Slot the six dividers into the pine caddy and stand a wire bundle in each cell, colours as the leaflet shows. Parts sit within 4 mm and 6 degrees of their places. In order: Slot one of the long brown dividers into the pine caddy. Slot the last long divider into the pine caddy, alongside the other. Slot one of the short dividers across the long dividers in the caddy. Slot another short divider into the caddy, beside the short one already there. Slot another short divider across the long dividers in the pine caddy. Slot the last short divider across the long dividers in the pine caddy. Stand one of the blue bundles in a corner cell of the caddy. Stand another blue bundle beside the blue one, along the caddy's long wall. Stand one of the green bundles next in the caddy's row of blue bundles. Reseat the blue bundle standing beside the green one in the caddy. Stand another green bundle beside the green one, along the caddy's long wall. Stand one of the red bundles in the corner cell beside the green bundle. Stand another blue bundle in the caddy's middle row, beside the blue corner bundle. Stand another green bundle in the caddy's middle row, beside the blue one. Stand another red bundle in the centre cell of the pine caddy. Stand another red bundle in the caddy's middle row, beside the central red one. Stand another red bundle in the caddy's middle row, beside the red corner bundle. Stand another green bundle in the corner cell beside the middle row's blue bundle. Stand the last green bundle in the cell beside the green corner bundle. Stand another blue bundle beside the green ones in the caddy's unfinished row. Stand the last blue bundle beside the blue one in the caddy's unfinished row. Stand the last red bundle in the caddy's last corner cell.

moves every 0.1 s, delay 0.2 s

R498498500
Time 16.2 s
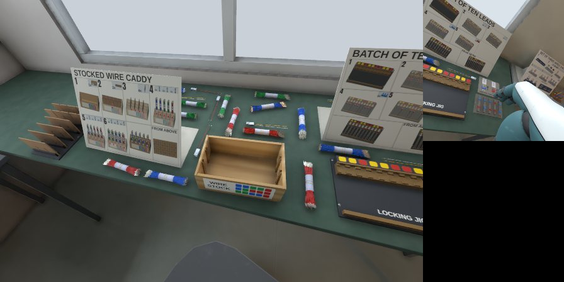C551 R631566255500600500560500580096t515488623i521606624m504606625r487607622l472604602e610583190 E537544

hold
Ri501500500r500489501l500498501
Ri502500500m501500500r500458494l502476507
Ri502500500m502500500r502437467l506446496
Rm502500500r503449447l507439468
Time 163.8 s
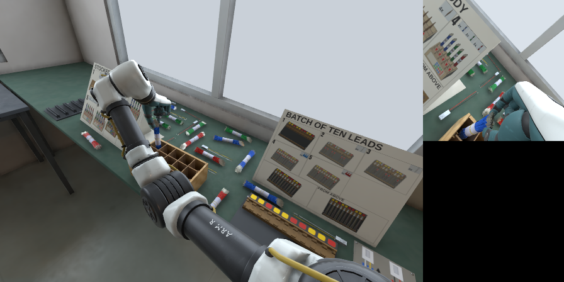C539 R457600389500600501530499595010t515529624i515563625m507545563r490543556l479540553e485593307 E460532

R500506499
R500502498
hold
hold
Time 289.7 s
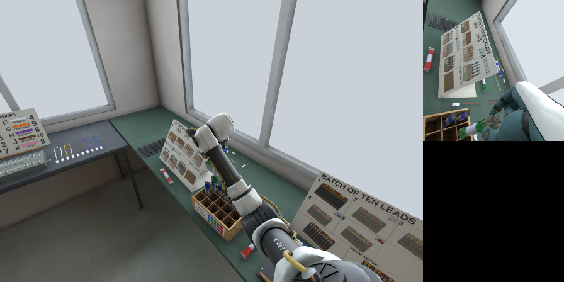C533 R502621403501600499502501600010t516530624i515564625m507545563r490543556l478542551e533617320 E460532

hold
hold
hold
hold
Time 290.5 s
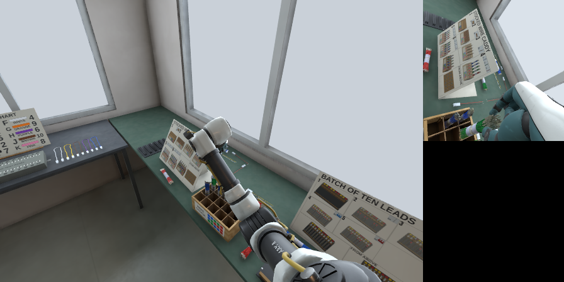C533 R502621403500600500503500600010t515530624i515564625m507545563r490543556l478542551e532617319 E460532

hold
hold
Rt501517495i503483495l501499501
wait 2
Rl501499501
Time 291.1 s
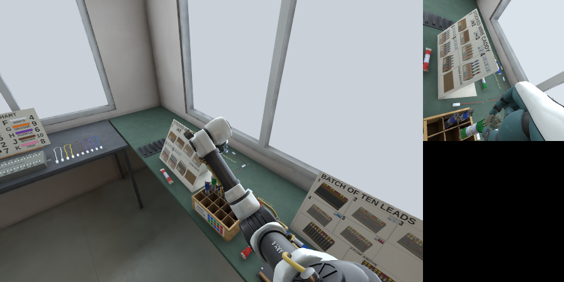C533 R502622403500600500503500600010t515530624i515564625m507545563r490543556l478541551e532617319 E460532

hold
Rl501499501
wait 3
R499507499501500500500
R499517499
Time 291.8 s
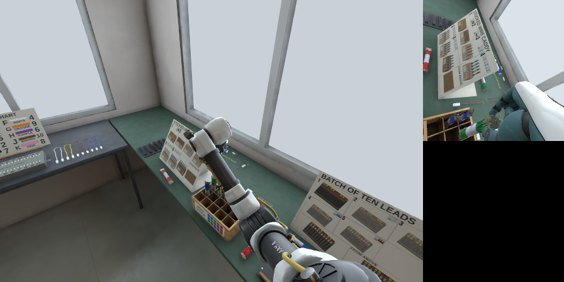C533 R502622403500600500503500600010t515530624i516564626m507545563r490543557l479540552e532617319 E460532

R498529498501500499500
R497535498502500499500
R498544498
R499547499
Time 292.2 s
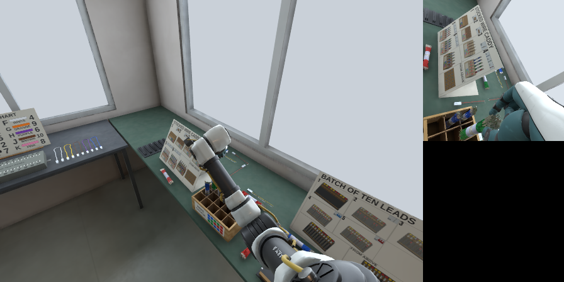C533 R501633403501600501503499600010t515530624i516564626m507545563r490543557l479540552e533622315 E460532

R500546499
R500543499
R500536498
R500529498
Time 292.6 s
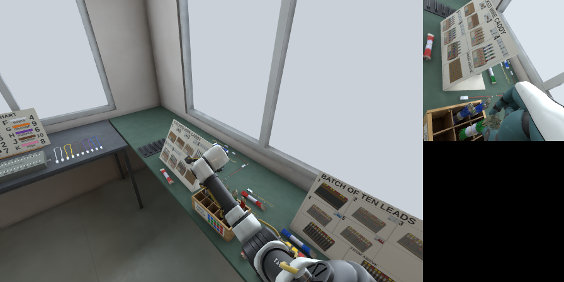C533 R501652404501600501503499600010t515530624i516564626m507545563r490543557l479540552e534627309 E460532

R500520499
R500514499
R500507499
hold
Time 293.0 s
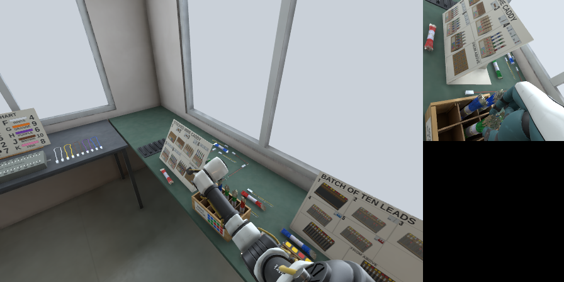C533 R501662404501600502503498600010t515530624i516564626m507545563r490543557l479540552e533629306 E460532

hold
Rt501513496i502487496l500499501
Rt500504499i500496499
Rt500499500i500501500l500501500
Rt500497500i500503500l500501500
Rt500495500i500505500
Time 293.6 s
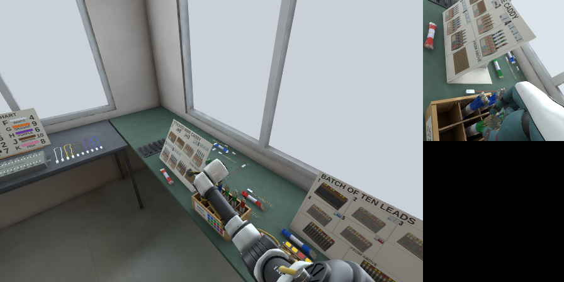C532 R501663404501600502503498600011t514529624i515565626m507545563r490543557l479539553e533629306 E460532

Rt501495500i500505500m500499505r500499502l501499502
R499498498t501497500i500503500m500498507r500498506l501498503
Rm499499508r500498506l501499505
Rm499500506r500499503
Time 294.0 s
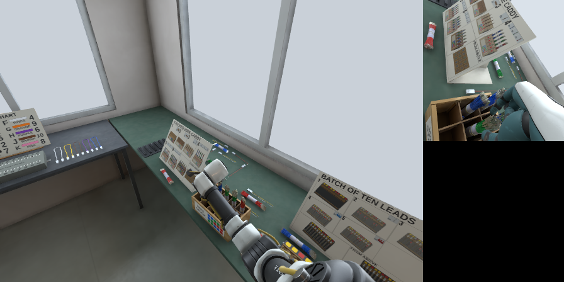C533 R501663404501600502503498600018t515524624i515570626m507544565r490542558l479539554e533629306 E460532

Rm500500504r500500502l500501503
Rm500500502r500500502
Rm500500502
R500498499r500500502l500500501
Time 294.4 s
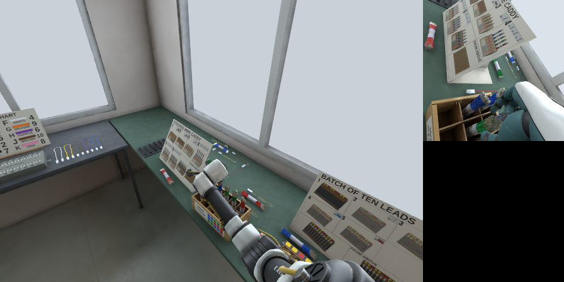C533 R501663403501600502503498600019t515523624i516571626m506543573r490541564l479539559e533629306 E460532

Rr500500502
R500492499
R500482499
R501474500501501501500
R504472500502503502500
R512475503504506504500
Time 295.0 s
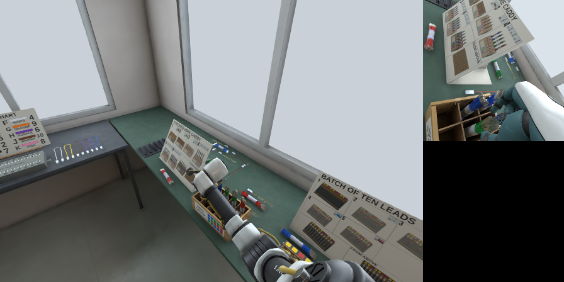C533 R501659404501600502503498600019t515523624i516571626m506543574r490541566l478539560e534628307 E460532

R521480505506510506500
R531486508507514507500
R540491508508516506500
R548497508508517506500
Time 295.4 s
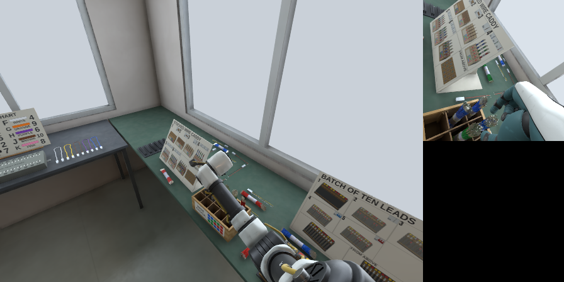C533 R507650406495599509514492599019t515523624i516571626m506543574r490541566l478539560e543627308 E460532

R552504506508516505500
R554511504507516504500
R551517500505514504500
R550523496504513504500
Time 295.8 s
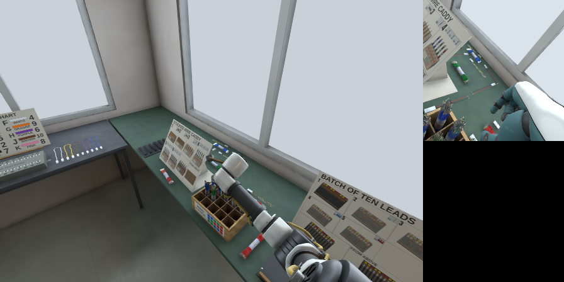C533 R529651410490597523540483590019t515523624i516571626m506543574r490541566l478539560e561622305 E460532

R548528492504512505500
R547531489503511506500
R544532486502510507500
R543533484502510509500
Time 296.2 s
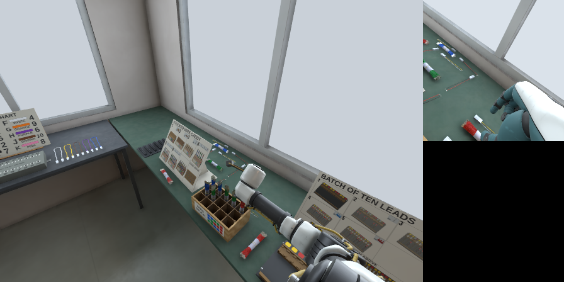C533 R547661408489595529554482582019t515523624i516571626m506543574r490541566l478539560e575617299 E460532

R539533483502510512500
R533530484502509514500
R523524486501507514500
R514517489501505512500
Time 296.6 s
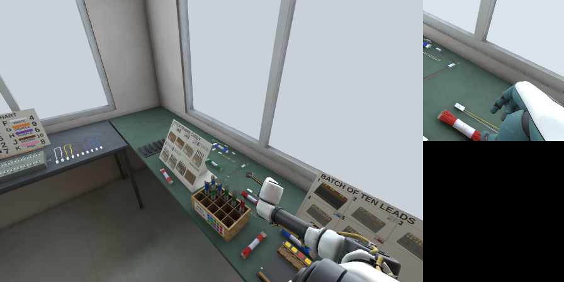C532 R564675402479592533567489573019t515523624i516571626m506543574r490541566l478539560e584612293 E460532

R508511492501504509500
R504507495501503506500
hold
hold
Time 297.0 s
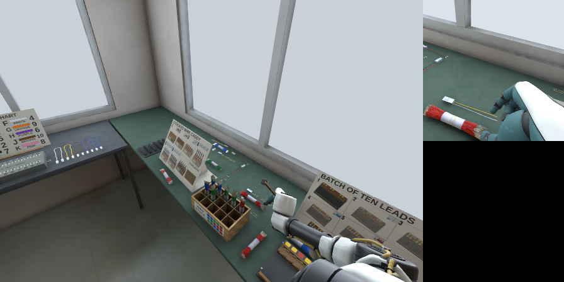C532 R569682399467587537573499568019t515523624i516571626m506543574r490541566l478539560e586612291 E460532

hold
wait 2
R498498501
hold
R498499500
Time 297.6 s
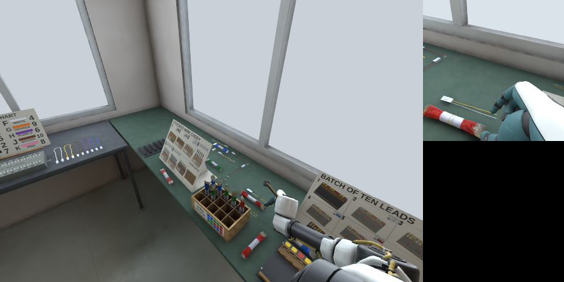C532 R569683398466586537574500568019t515523624i516571626m506543574r490541566l478539560e586612291 E460532

hold
hold
hold
R497508501
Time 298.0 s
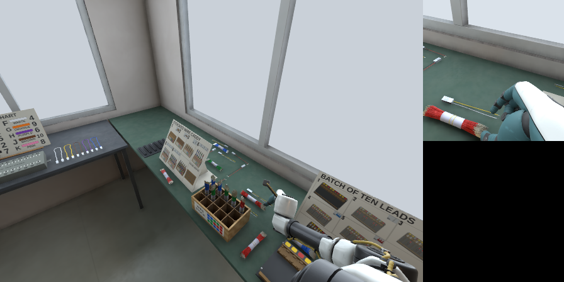C532 R569683399466586537574500568019t515523624i516571626m506543574r490541566l478539560e586612291 E460532

R494518503
R492526505
R492526506499500500500
R493523505
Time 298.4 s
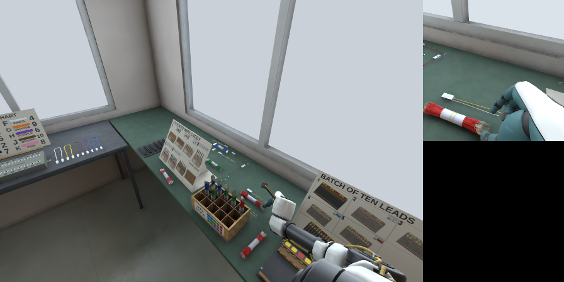C532 R567689400466586537574500568019t515523624i516571626m506543574r490541566l478539560e579619291 E460532

R495516503500500500500
R497507501
hold
hold
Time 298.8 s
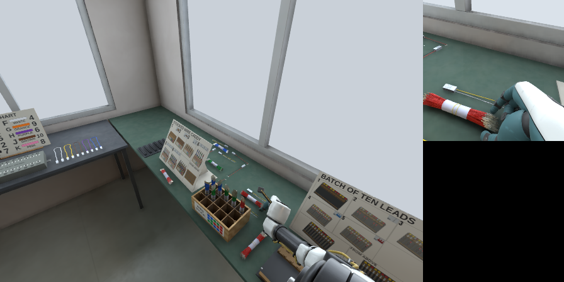C533 R566697402466587536573500568019t515523624i516571626m506543574r490541566l478539560e570625293 E460532

hold
hold
hold
R500498499
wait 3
Rt500505500i500494500
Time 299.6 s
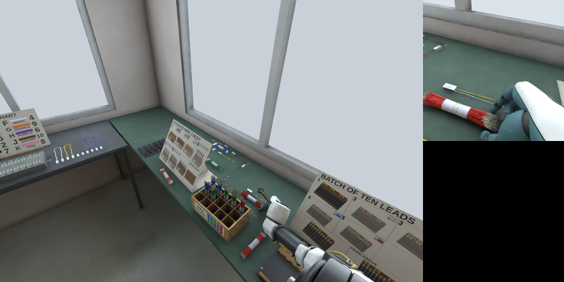C532 R566697402466587537574500568019t515523624i516571626m506543574r490541566l478539560e570625293 E460532

hold
Ri500494500
Rt500504500i500494499
Rt500501500i500496499
Rt500503499i500495499m500500498r500500498l501500499
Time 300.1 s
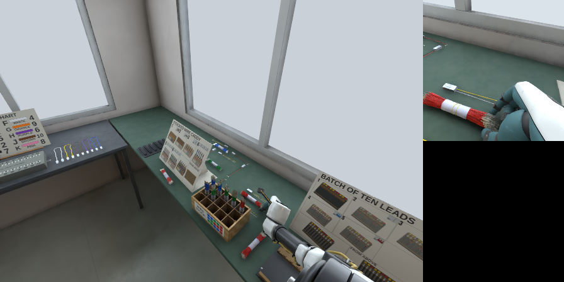C532 R566697402466587537574500568012t515527625i515565626m506543574r490541566l478539560e570625293 E460532

Ri500496499m500500497r500500497l501501498
Rt500505499i500495499m500500497l501500497
Rm500500497r500500498l500500498
hold
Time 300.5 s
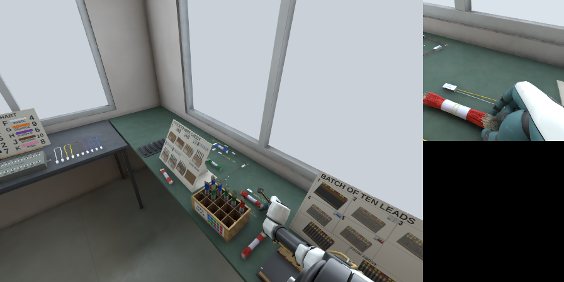C532 R566697402466587537574500568011t515527624i515564626m506544570r490540563l479539557e570625293 E460532

hold
R499488500
R499476500499500499500
R498462501497500496500
R498453500493500494500
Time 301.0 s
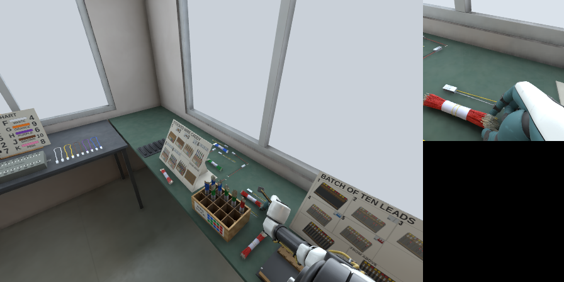C533 R566693402467587536574500568011t515527624i515564626m506544570r490540562l479539557e574622292 E460532

R497449501490500491500
R496450502487500488500
R495455502485500486500
R496461502485499487500
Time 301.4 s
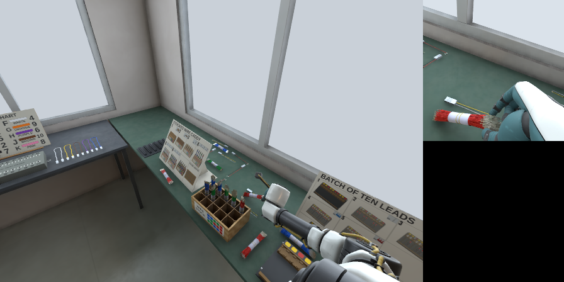C532 R565675402477594526574499567011t515527624i515564626m506544570r490540562l479539557e583611298 E460532

R496467502486499488500
R497474502488500489500
R497480501490500491500
R498486500493500494500
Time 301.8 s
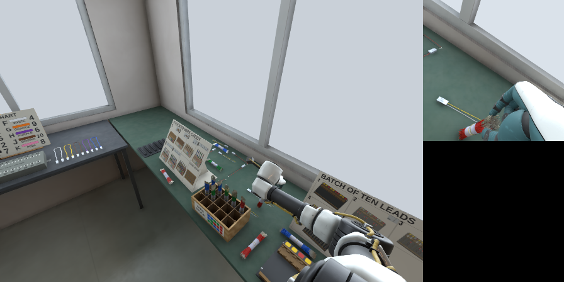C533 R565661402496600505574500568011t515528624i515563626m506544570r490540562l479539557e579608305 E460532

R499491499496500496500
hold
hold
hold
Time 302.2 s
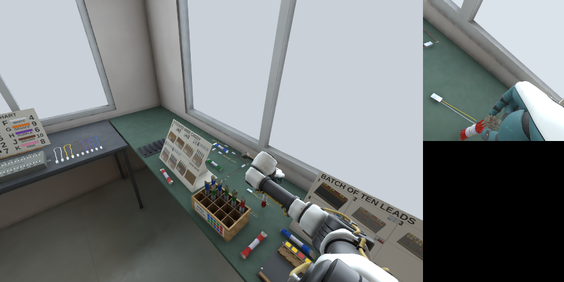C533 R565659402500600500574500568011t515527624i515564626m506544570r490540562l479539557e574610308 E460532

hold
R494492500501497499500t500509498i501492498r500501499l500501499
R487486501501493498500t501515496i502486496m500500498r500501498l500501498
R480478502501489496500t501519494i503483494m500500497r500500497l501501498
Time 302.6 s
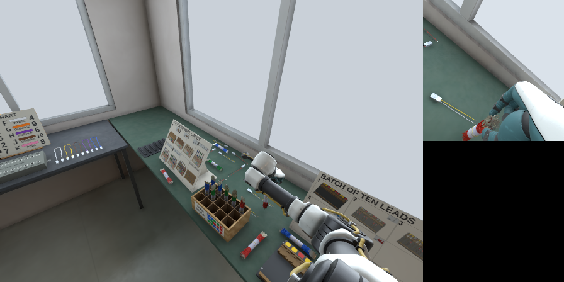C533 R564658402501600500573499569011t515527624i515564626m506544570r490541562l479539556e574610308 E460532

R475474502501486494500i503483494m500500497r500500497l501501498
R469468501502484494500i503482494m500500497l500501498
R466464501503483494500t502518495m500500497r500501497l500500498
R464461500504482494500l500500498
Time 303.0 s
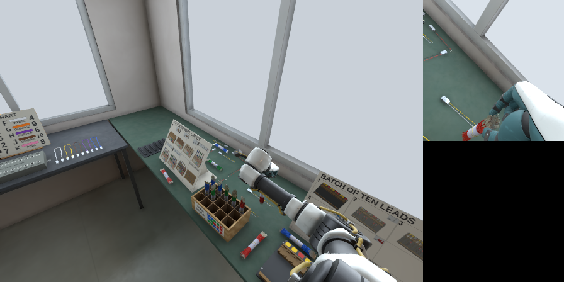C533 R554646404508600504556492582010t515529624i515563626m506544566r490541559l479541553e573611309 E460532

R462459498504482495500
R461459496504484497500m500501498r499501499l500501499
R461458495503485499500
R460459494503486501500
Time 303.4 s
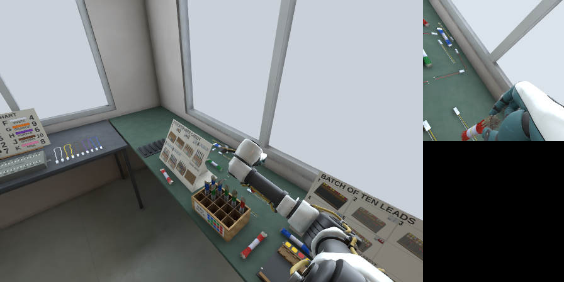C533 R539630403513599512534485593010t515529624i515563626m507544563r490542557l478541552e569612311 E460532

R459462491502486502500
R457470488499486504500
R457479485496487506500
R462494486492489506500
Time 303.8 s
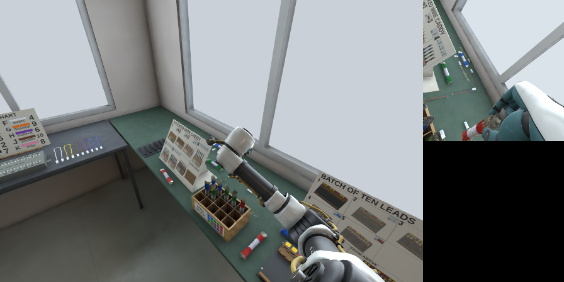C533 R522617400506599514516485598010t515529624i515563626m507545562r490542557l478542551e560614315 E460532

R471505487491491504500
R480511490491493502500
R487511492493495501500
R494507495
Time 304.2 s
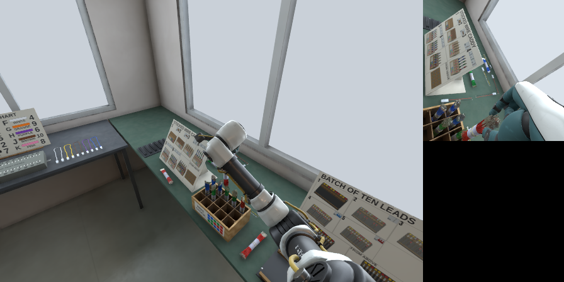C533 R511619395500600503505497600010t515529624i515563626m507545562r490542557l478542551e551617316 E460532

R498502497498499500500
hold
hold
hold
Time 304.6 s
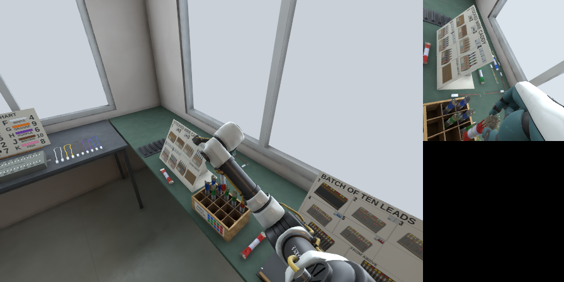C533 R510621394500600500503500600010t515529624i515563626m507545562r490542557l478542551e549618316 E460532

Rr500501499l501499501
hold
hold
Rl501499501
R499498499
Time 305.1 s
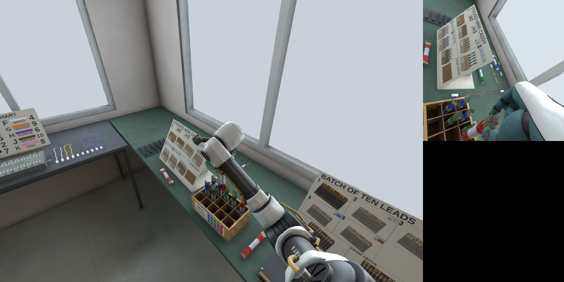C533 R510621394500600500503500600010t515529624i515563626m507545562r490543556l479540552e549618316 E460532

Rl501499501
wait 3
R499505499501500501500
R498513499501500502500
R498518499502500503500
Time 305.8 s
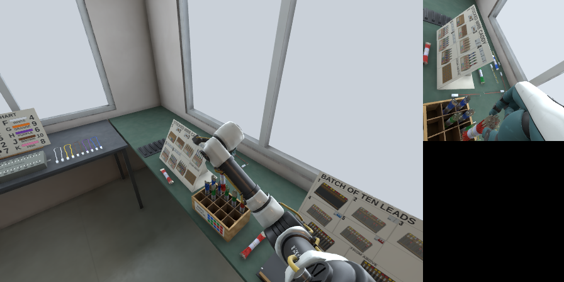C533 R510622394499600500503500600010t515529624i515563626m507545562r490543556l479540553e549618315 E460532

R498519499502500504500
R498516499502500503500
R498511499501500502500
R498505499
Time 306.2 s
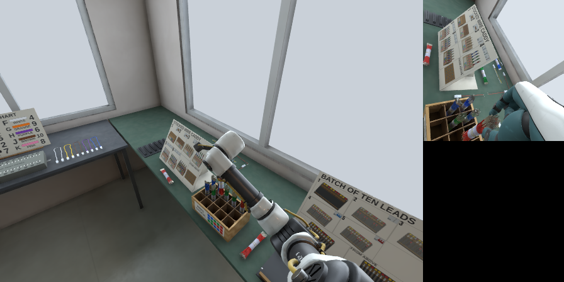C533 R509630395495600503503498600010t515529624i515563626m507545562r490543556l479540553e553620312 E460532

hold
hold
hold
R500507498
R500517498
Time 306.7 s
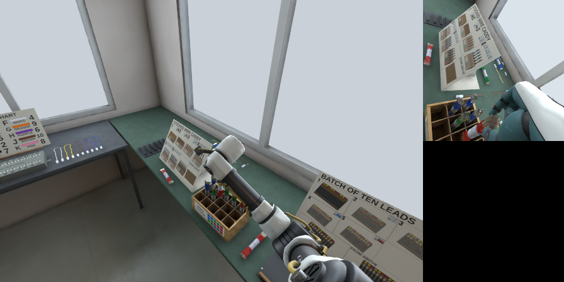C533 R509632395494600503503497600010t515529624i515563626m507545562r490543556l479540553e553621311 E460532

R500529498
R499536499
R499541499
R499541499
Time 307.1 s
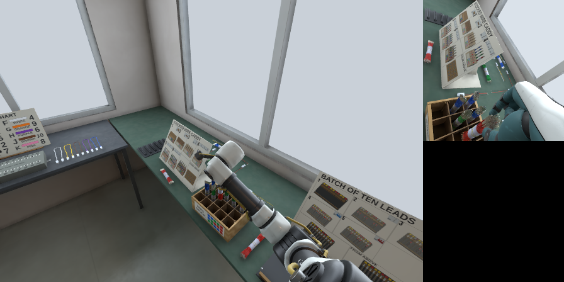C532 R509643395494600503503497600010t515529624i515563626m507545562r490543556l479540553e553625306 E460532

R500537498
R500530498
R499521499
R499515499
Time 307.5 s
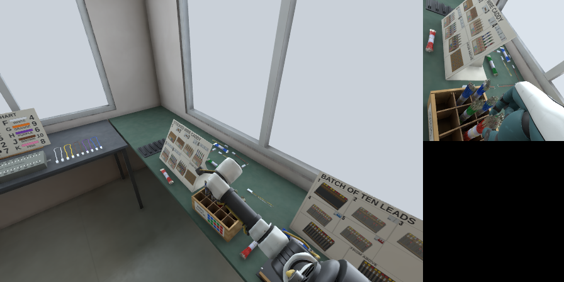C533 R509657394494600503503498600010t515529624i515563626m507545562r490543556l479540553e551629301 E460532

hold
R500502499
hold
hold
